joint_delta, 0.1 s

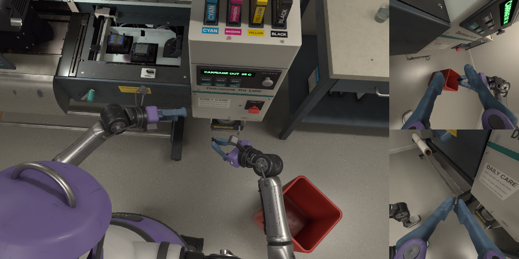R joints -8 34 0 108 -101 62 -42, 441 -249 857, 44 71 -55, 74 -63 -22, 4. L joints 31 7 -46 95 -132 53 55, 504 -111 943, 33 -81 -49, -5 -53 84, 44. Torso joints 284. Camera 127 -211 1873, 33 4 -94, 8 -100 -2

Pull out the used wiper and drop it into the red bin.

R424492558499489457481496 L550506493532460587541500
